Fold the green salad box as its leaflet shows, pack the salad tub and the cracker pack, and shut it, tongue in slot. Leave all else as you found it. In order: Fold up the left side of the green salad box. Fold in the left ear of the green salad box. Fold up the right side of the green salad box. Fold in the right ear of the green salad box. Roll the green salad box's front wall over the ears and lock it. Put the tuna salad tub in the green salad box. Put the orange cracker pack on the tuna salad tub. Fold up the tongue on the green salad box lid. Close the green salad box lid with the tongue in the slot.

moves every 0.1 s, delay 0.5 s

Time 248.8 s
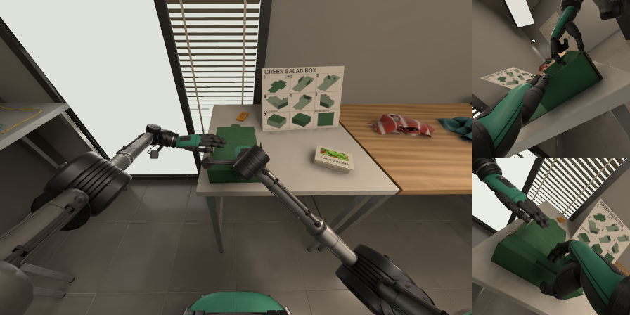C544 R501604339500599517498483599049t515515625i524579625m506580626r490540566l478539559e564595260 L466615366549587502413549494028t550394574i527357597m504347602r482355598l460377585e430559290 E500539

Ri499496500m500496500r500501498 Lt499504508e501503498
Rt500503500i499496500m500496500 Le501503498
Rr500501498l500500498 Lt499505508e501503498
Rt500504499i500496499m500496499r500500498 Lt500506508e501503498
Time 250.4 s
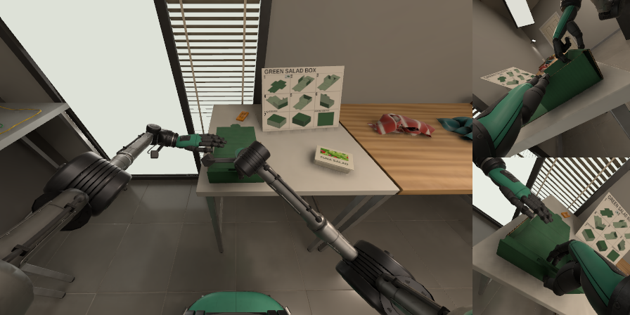C544 R501605336500600509497491600028t515529623i523572625m506572625r490541561l479540556e565594261 L466615366549587502413549494028t551395574i527357597m504347602r482355598l460377585e430559290 E500539

Rt501512497i499491498m500492497 Lt499506509e501503498
Rt501513496i499491498m500492497r500501498l500500499 Le501503498
Rt501514496i499491498m500492497l500501498 Lt499505508e501504497
Rt501511497i499493499m500494499r499501497 Le501504497
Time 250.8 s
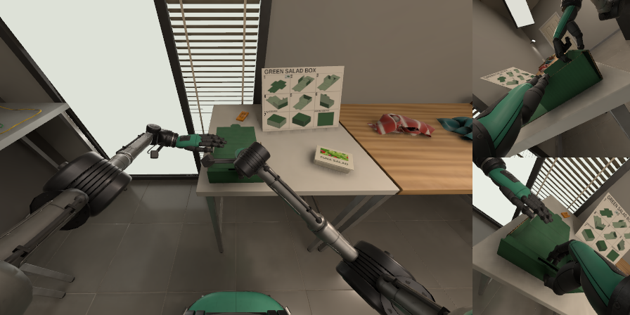C544 R501605336500600509497491600022t515532623i524568625m506568625r490541561l478540555e565594261 L466615366549587502413549494028t550394574i527357597m504347602r482355598l460377585e430559290 E500539

Rt500506498i500497499m500497499l501501498 Lt499505508e501503498
Rt500502499i500499499m500499500l500501498 Le500503498
Rt500499500i501500500m500501500 Le500503498
Rt500499500i500501500l501500500 Le501503498
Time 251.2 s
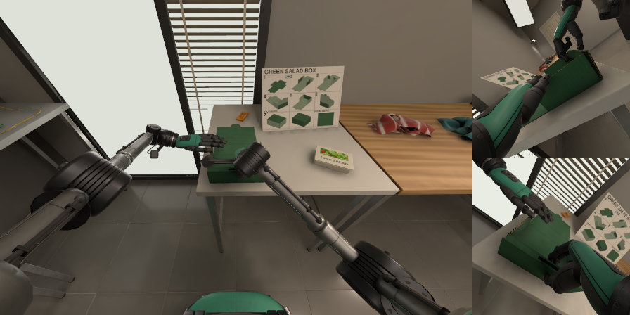C544 R501605336500600509497491600015t515534623i523564625m506564624r490542559l478540554e565594261 L466615366549587502413549494028t550395574i527357597m504347602r482355598l460377585e430559290 E500539

Rt500499500m500501500r500499502l501499502 Le501503498
Rt500498501r500499503l501498503 Le501503498
Ri500499500r500499504l500499503 Le501503498
Rl500499503 Le501503498
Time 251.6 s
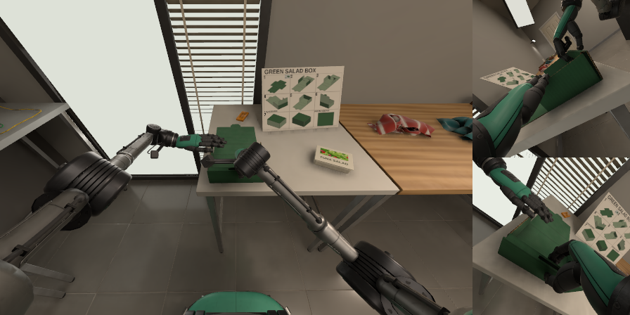C544 R501605336500600509497491600015t515534623i523564624m507564624r490543557l478542552e565594261 L466615366549587502413549494028t550394574i527357597m504347602r482355598l460377585e430559290 E500539

Rt500501500r500499502 Le501503498
Rt501500500i500499500r500499502 Lt499505507
R500504501m500499501l501500501
R500506501t500499500r500500502l501500501 Lt499504507
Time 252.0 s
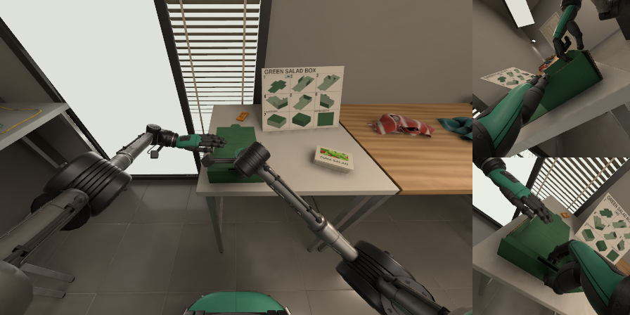C544 R501605336500600509497491600021t515530624i524566625m507566625r490542559l479540554e565594261 L466615366549587502413549494028t550394574i527357597m504347602r482355598l460377585e430559290 E500539

R500507501l501500501
R500507501t499498500i500499500m499499500r500500502l500500502 Lt498504507
Rt500498500r500500502
R500499502l500500502 Lt498505508
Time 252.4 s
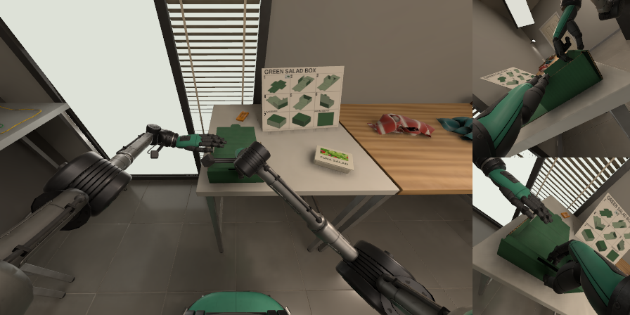C544 R501605336500600509497491600021t515530624i524566625m507566625r490541562l478540556e565594261 L466615366549587502413549494028t550394574i527357597m504347602r482355598l460377585e430559290 E500539

Rm500498499r500500502 Lt498504508
R500500502500500500500i499498500
Ri499497499
Rm500497499 Lt499505508
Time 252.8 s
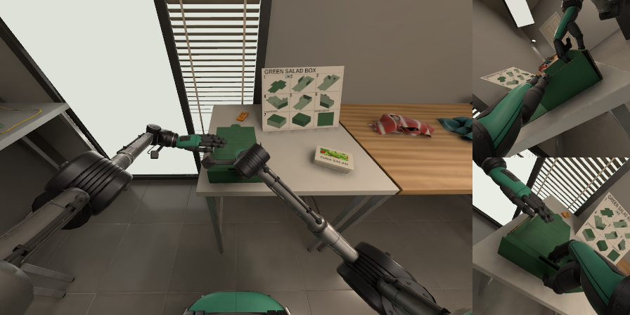C544 R501606336500600509497491600024t515529624i524567626m506567626r490541564l479540558e565595261 L466615366549587502413549494027t550394574i527357597m504347602r482355598l460377585e430559291 E500539

R500502501i500496499m500496499 Lt500506508
R500505501 L499514501t501506508
R500508501 L499516501t500506509
R500509500 Lt499505509
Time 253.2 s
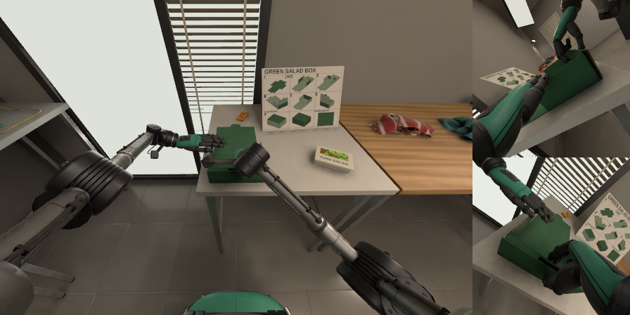C544 R501606336500600509497491600025t515528624i524568626m506568626r490541566l478540559e565595261 L466615366549587503413549494027t550394574i527357597m504347602r482355598l460377585e430558291 E500539

R500509500m500497499r500499501
R500508500 L499517502t500506509
R500507500 Lt502507509
R500506500
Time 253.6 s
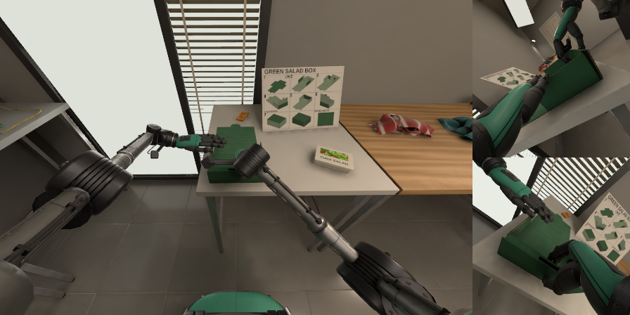C544 R501606336500600510497490599024t515528624i524566625m506566625r490541566l478540559e565595260 L466615366549587503413549494027t550394573i527357597m504347602r482355598l460377585e430558291 E500539

Rr501498502 L500516502t504509511
hold
L499517501
hold
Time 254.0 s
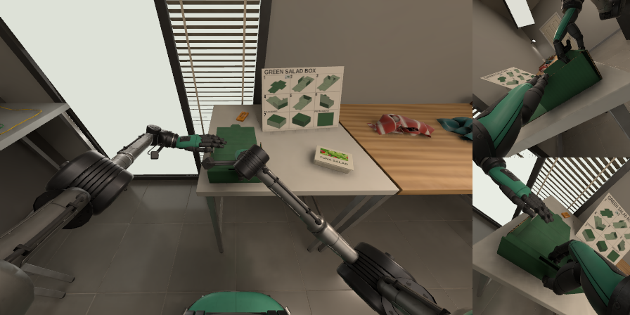C544 R501607337500599510497490599023t515528624i524566625m506566625r490541565l478540559e565595261 L466615366550587503413550494026t549393573i527357597m504347602r482355598l460377585e431558291 E500539

Rm500498499
Rt500504500i500499500m500499500r500500501 Lt503509511
Ri499500500m500500501
R500505500t500504500
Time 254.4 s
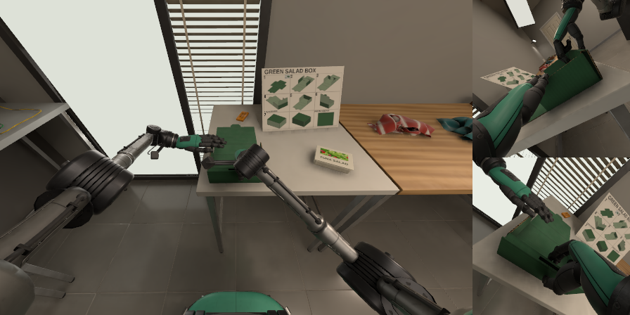C544 R501607337500600510497490599023t515528624i524566625m506566625r491540565l479540559e565595261 L466615366550587502414550493027t549394573i527357597m504347602r482355598l460377585e431558291 E500539

Rt500507498i499495499m500495498r499500500 Lt503508511
Rt502519494i499488497m499489495r500500497l500500498 Lt502508511
Rt503529488i498483495m499483493r500500497
Rt503529488i498485495r500500497l501500497
Rt503528488i499488496r500500497
R500505502t503527488r500500497l501501498
Rr500501497l500500498
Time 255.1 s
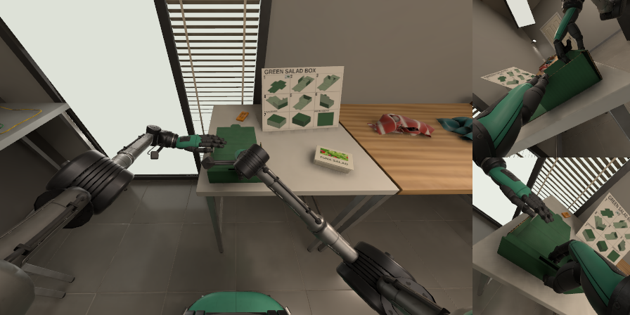C544 R501607337500600510497490599020t515531624i523566625m507566625r490541565l479540559e565595261 L466615366550587502414550493027t549394573i527357597m504347602r482355598l460377585e431558291 E500539

Rl500500498
Rr500501497l500500498
R500505503
Rm499491496r500501498l500501498
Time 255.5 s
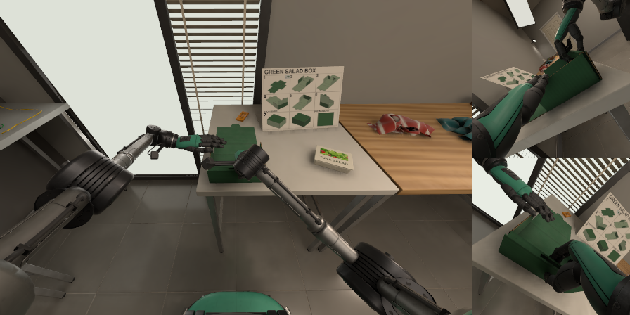C544 R501607336500600509496491600008t515536623i523558624m506558623r490542562l479540556e565595261 L466615366550587502414550493027t549394574i527357597m504347602r482355598l460377585e431558291 E500539

hold
Rr500500498l500501498
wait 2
R500502503t502516494i499494498m500494498
R500503503t500503499i500499500m500499500r500500501 L500518502
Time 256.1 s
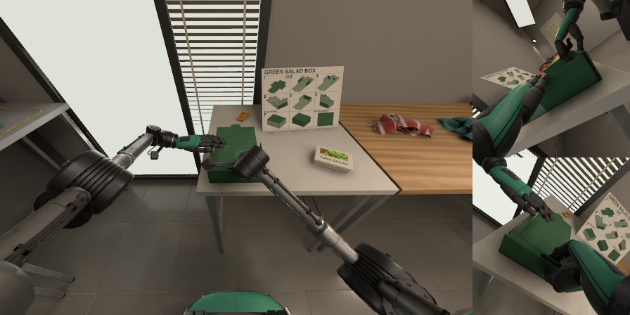C544 R501607336500600509497491600007t515536623i523558624m505559623r490544556l478541552e565595261 L466615366550587502414550493027t548394574i527357597m504347602r482355598l460377585e431558291 E500539

Rt500499500i500501500m500501500l500500501
R500502503t500499500i500501500m500501500
Rt500499500i500502500m500502500 L499518502
R500500503t500499500
Rm500500499
R500500502i500499499
R500500502t500501499 Lt501507510
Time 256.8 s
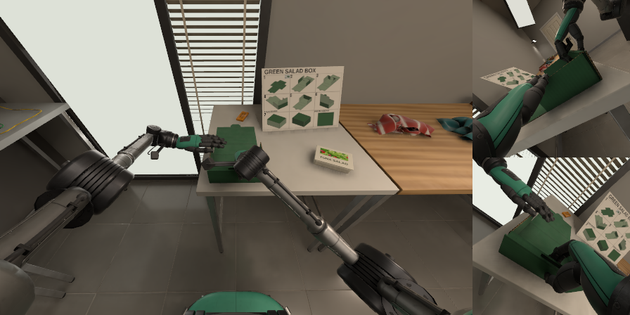C544 R501607336500600509497491600012t515534623i524561625m505561624r490544557l478541552e565595260 L467615366550587502414550494027t549394574i527357597m504347602r482355598l460377585e431558291 E500539

Rt500502499i500498499m500498499
Ri499497499m500497499
Rt501501500i499501500m501502501r500497509l501498507
Rt501505499i499499500m501500500r500497507l501498506
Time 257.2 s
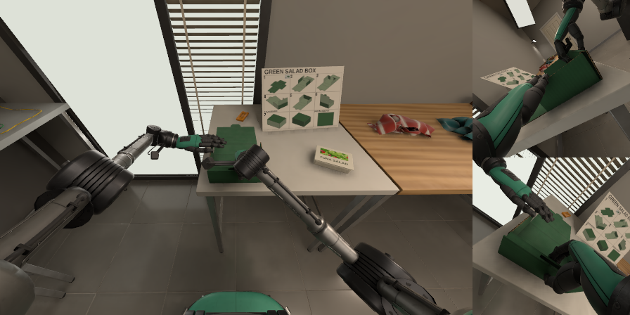C544 R501607336500600509497491600016t515532623i524563625m505563624r490544557l478541552e565595260 L467615366550587502414550494027t549394574i527357597m504347602r482355598l460377585e431558291 E500539

Rt501510498i499496499m500497499r500499502l501499502 Lt501508510
Rt501513497i499493499m500493498l501501498
Rt501511497r500500497
R500502504t501508498i500495499m500495499r500500497l500500498 Lt501507510
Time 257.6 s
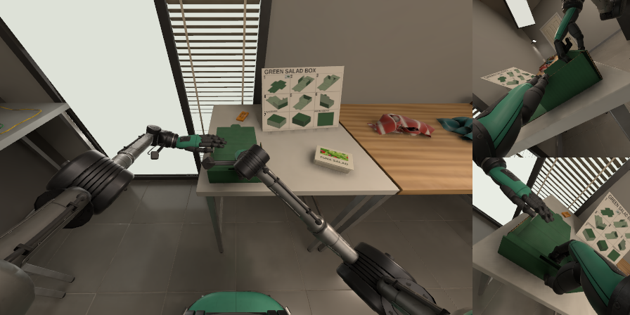C544 R501607336500600509497491600017t515532623i524564624m505564624r490543557l478541552e565595261 L467615366550587502414550494027t549394574i527357597m504347602r482355598l460377585e431558291 E500539

Rt500503499i500499499m500499500l500500498
Rt500501500i501501500m500501501r500500497l500500498
R499502504t500501500m500502500r499501498 Lt500506510
Rt500500501i500501500m500501500r499501500
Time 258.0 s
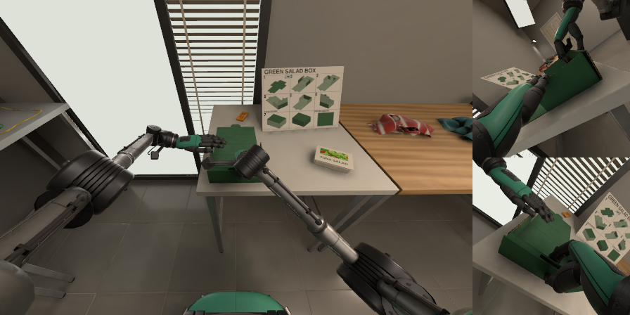C544 R501607336500600509497491600013t515535623i523563625m506563624r490541561l479540556e565595261 L467615366550587503414550494027t548394574i527357597m504347602r482355598l460377585e431558291 E500539

Rt501500500i500501500r500500502l500500502
Rm500500501r500499503
Rt500500499r500499503l500499503 Lt500507510
Rr500500503 Lt501507510
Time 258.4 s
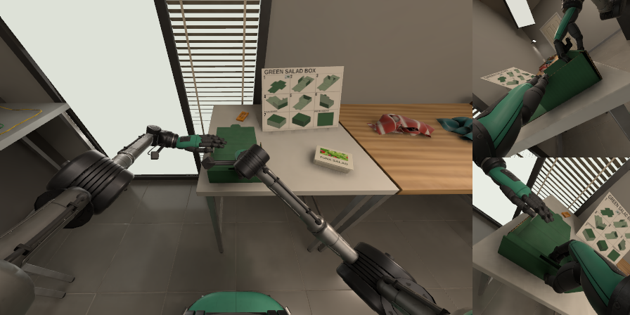C544 R501607337500600509497491600016t515532624i524564625m506564625r490541558l479540553e565595261 L467615366550587503414550494027t548394574i527357597m504347602r482355598l460377585e431558291 E500539

Rt500501500l501500502 Lt501508510
R500504502t501504500i500498500m500498499r500500501 Lt502508510
R500508502t501507499i500497500m500496498r500500499l500501499 Lt503508510
R500512502t501506499r500500497l500500498 Lt502508511
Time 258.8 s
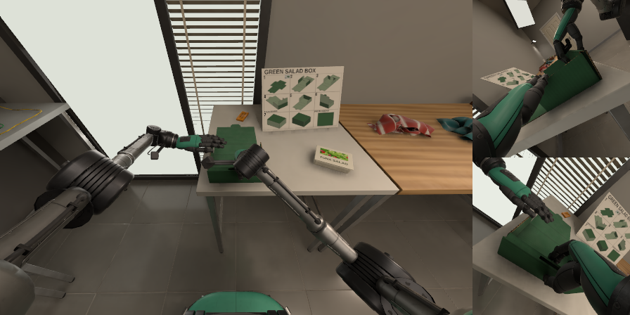C544 R501607337500600510497490600020t515530624i524565625m506565625r490541561l478540555e565595261 L466615366550587503414550494027t548393574i527357597m504347602r482355598l460377585e431558291 E500539

R500513502t501504499i500498500m500498499l500500498
R500513502t501503499i499500500 Lt502508511
Rm500501500r500499501 Lt503509511
Rt500503500m500501501r500499503l500500501 Lt504509511
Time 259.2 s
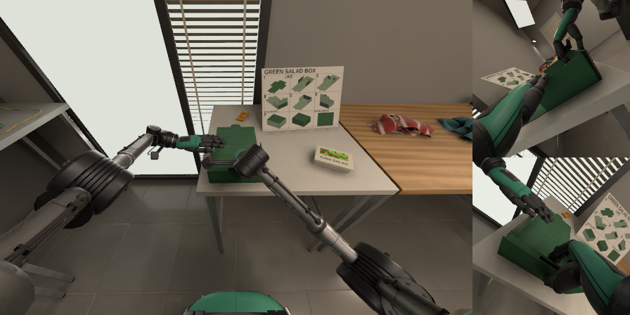C544 R501607337500600510497490599019t515531624i524565625m506565625r490541562l479540557e565595261 L467615366550587503414550494027t548394574i527357597m504347602r482355598l460377585e431558291 E500539

R500512500i500499500l501500502 Lt506510511
Rt500505499m500499500
Rt500504499 Lt506510511
Rm500499500 Lt506510511
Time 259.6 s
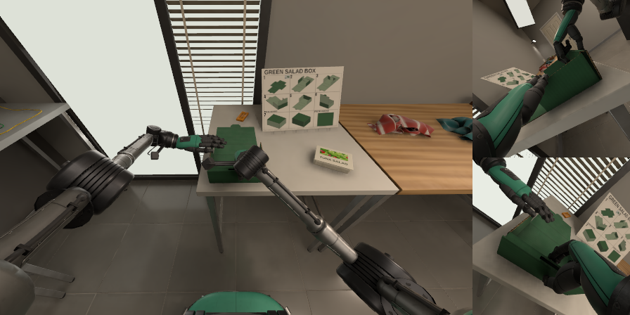C544 R501608337500599510496490599021t515529624i523565625m506564624r490542559l478540555e565595261 L466615366550587503414550494027t548394574i527357597m504347602r482355598l460377585e431558291 E500539

Rt500503499r500498503
Rr500498504l500500501 Lt506510511
Ri500499500
Rt500502500l500499502 Lt507511511
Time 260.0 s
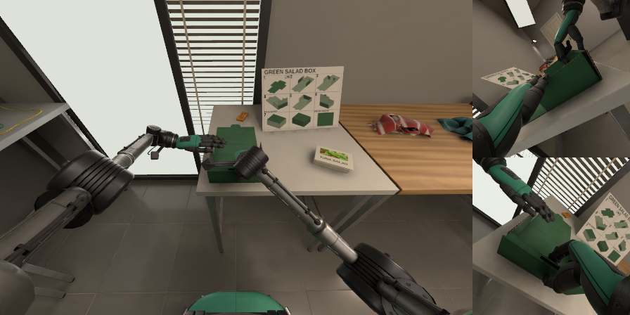C544 R501608337500599510497490599022t515529625i524566626m507565625r490543560l479540556e565595261 L467615366550587502414550494027t549394574i527357597m504347602r482355598l460377585e431558291 E500539

Rt500508499i500496499m500497499r500499504
Rt502518495i499491497m499492497r500499502l501500500
Rt503529489i498486495m499487494r500499500l501501498 Lt507510510
R500511501t504533486i498485495m499486494r500500498 Lt506509510
Rt504533486i498487496m500488495r500501498l501500498 Lt506509509
Ri498489496l500500498
R500509502i499493497m500495497l500500498 Lt506508509
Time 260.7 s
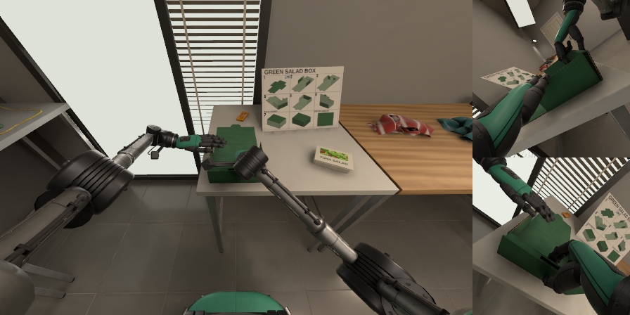C544 R501608337501599510497490599020t515530625i524564625m506564625r490542560l479539558e565595261 L467615366550587502414550493028t550395575i527357597m504347602r482355598l460377585e431558291 E500539

Rr500499499l500500498 Lt506508509
Rl500501498 Lt505507509
R500510502l500501498 Lt505508509
Rm499494498l500501498
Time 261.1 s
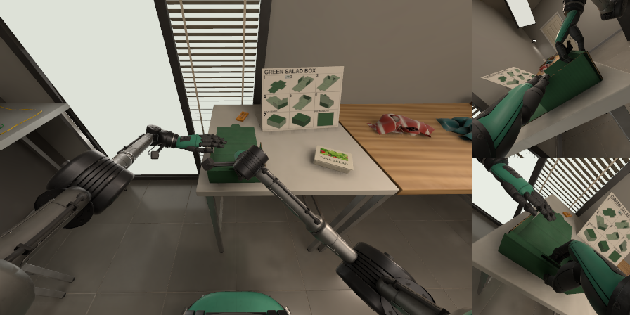C544 R501608337501600509496491600008t515533624i523556623m506556622r490545559l479540555e565595261 L467615366550587502414550493028t550395574i527357597m504347602r482355598l460377585e431558291 E500539

hold
Lt507510510
Rl500501499 L499518502
Rm500494497
L499519502t506509511
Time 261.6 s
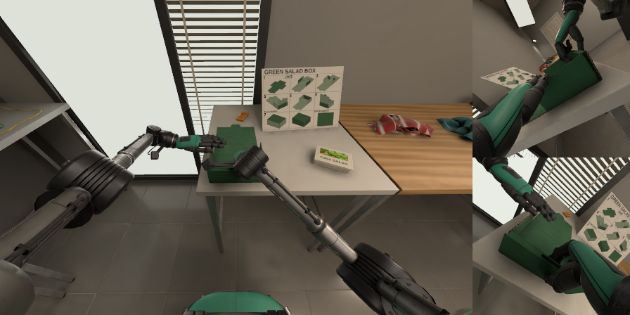C544 R501608337500600509496491600008t515533624i523557623m506557622r489545558l478541552e565595261 L466615366550587502414550493027t549394573i527357597m504347602r482355598l460377585e431558291 E500539

Lt506509510
Rt502519493i499495498m500496498r500499500 Lt504508510
Rt500503499i500499500m500499500r500500501 Lt505509510
Rt500499500i500501500m500501500 Lt505508510
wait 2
Lt504508510
Lt505509510
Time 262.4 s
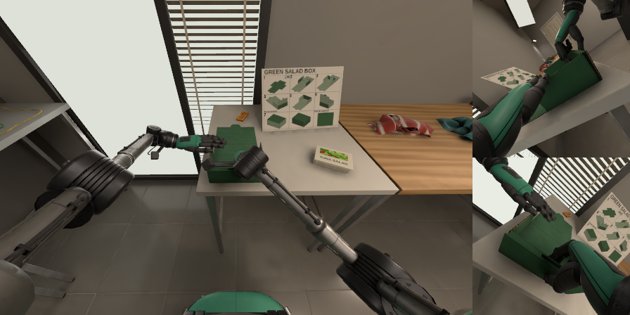C544 R501608337500600509496491599010t515532624i523557623m506557622r489545558l478542551e565595261 L467615366550587502414550493027t549394574i527357597m504347602r482355598l460377585e431558291 E500539

Lt506510510
Rt500503499
Lt505509511
Rt501503499
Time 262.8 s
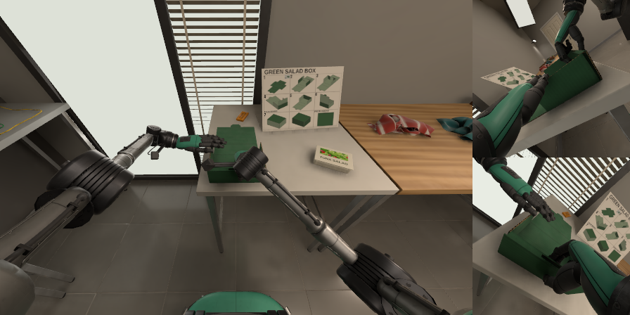C544 R501608337500599510497490599013t515530624i523558623m506558622r489545558l478542551e565595261 L467615366550587502414550493027t549394574i527357597m504347602r482355598l460377585e431558291 E500539

Rt501501500i501505502m500505503r500497504l501498504 Lt503508511
Rt501503500m500504503r501495508l501497509
R500510502t501508499i500501501m500501501r501496506l501498506 Lt505509511
R500513502t500501500i500501500m500501500r500496506l500499505 Lt506510511
R500515502m500501500r500498505 Lt507510510
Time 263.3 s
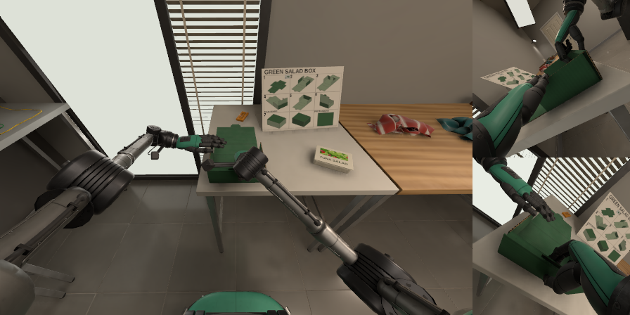C544 R501608337500599510497490599013t515530624i523558623m506558622r489545558l478542551e565595260 L467615366550587502414550493027t550394573i527357597m504347602r482355598l460377585e431558291 E500539

R500502503499500500500r500498506 Lt507511511
R500501503t500501500 Lt509511511
Rr500500505
hold
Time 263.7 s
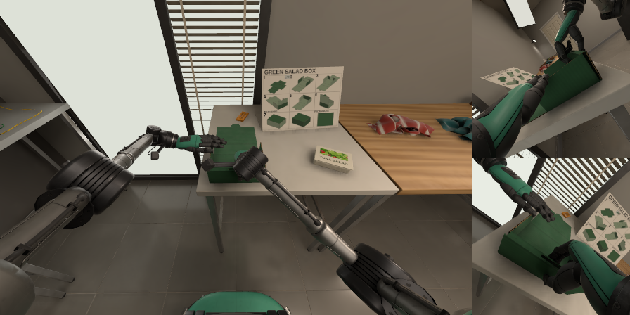C544 R501608337501599511497489599015t515531624i524561625m506561625r490541561l479539558e565595261 L467615366550587503414550493027t549394574i527357597m504347602r482355598l460377585e431558292 E500539

Rr500501503
R500501502500500500500t500502500 Le497509495
Rr499501502 Lt507511511
R500502503r499501502
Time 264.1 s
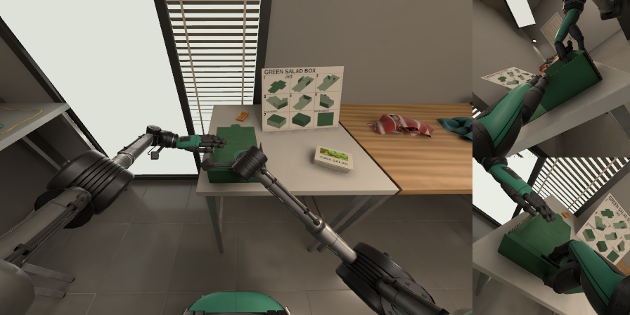C544 R501608337501599510496490599017t515530624i524563625m506562625r490539566l478539560e565595261 L467615366550587502414550493027t550394574i527357597m504347602r482355598l460377585e431558291 E500539

Lt508511511
R500501502r500501501 Lt507511511e493512493
Le492512493
Rr500501500 Le496509495
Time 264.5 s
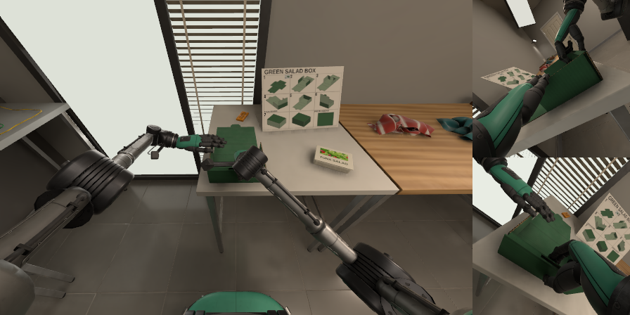C544 R501607337501599511497490599017t515530625i524563625m506562625r490539567l478539560e565595261 L467615366550587502414550493028t551395574i527357597m504347602r482355598l460377585e431559291 E500539

Rt500501499 Lt506511511e500505497
Rt500499499i500503500m500503500 Lt506510511e500506496
Rt500492499i500508500m500509500r500500499 Lt505509510e500506496
Rt500489499i500509500m500510500 Le500506496
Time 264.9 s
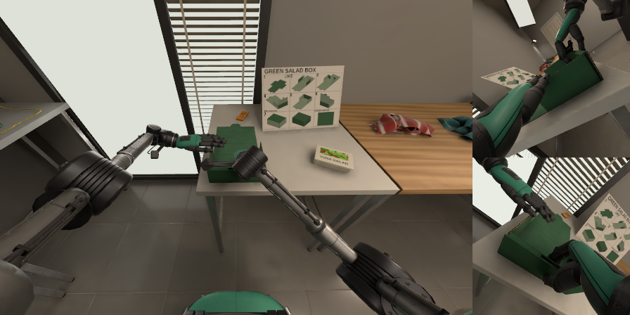C544 R501607336501599511497489599017t515531625i524563625m506562625r490540568l478539560e565595261 L467614366550587502414550493028t551395574i527357597m504347602r482355598l460377585e428560290 E500539

Rt500491500 Lt505509510e500506496
Rt500496500 Lt505509510e499506496
Rt500500501 Lt504509510e500505497
Le500505497
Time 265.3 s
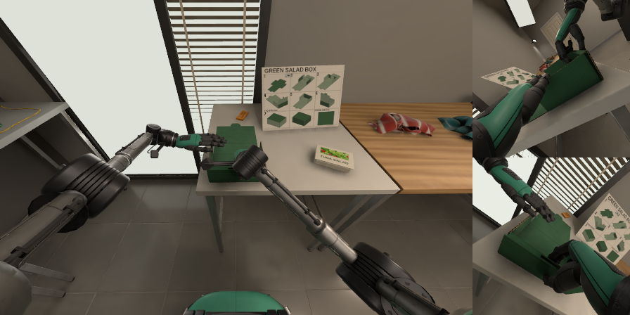C544 R501607336501599511497489599018t515530624i524563625m506563625r490541567l478539560e565595260 L467614366550587502414550493028t552395574i527357597m504347602r482355598l460377585e428560290 E500539

R500498503 Le500506496
R500494504 Lt504508510e500506496
R500490503 Le500505497
R499487502 Lt503507510e500505497
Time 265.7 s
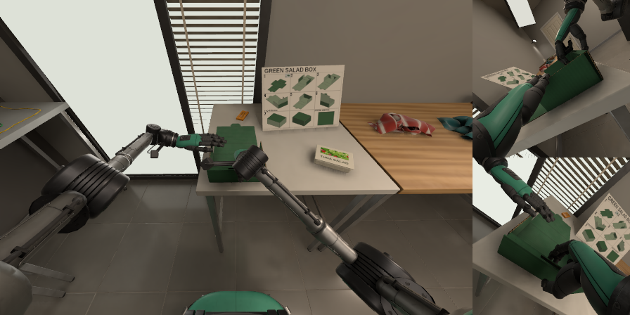C544 R501607336501599511497489599037t515520624i524572625m506573625r490541567l478539560e565595260 L467614366550587502414550493028t552395574i527357597m504347602r482355598l460377585e428560290 E500539

R499481502 Lt504508510e500506496
R500474502 Lt505510510e500506496
R500469502e501485518 Lt506510510e500505497
R499470502e504483520 Lt506510511e500504497
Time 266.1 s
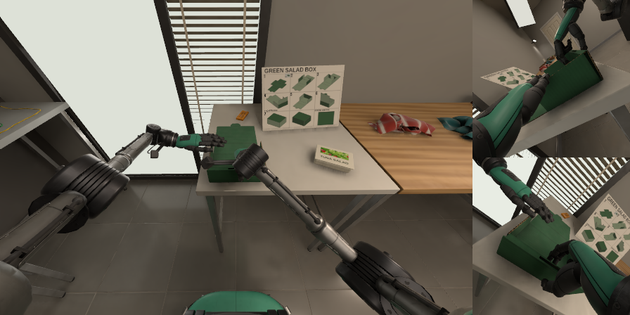C544 R501605337501599511497489599036t515521625i524572625m506573625r490541567l478539560e564594262 L467614366550587502414550493028t551395574i527357597m504347602r482355598l460377585e428560290 E500539

R500481503499500500500e503488513 Lt507510511e500505497
Re500495504 Lt507510511e500505497
Lt504509512e500505497
Le500505497
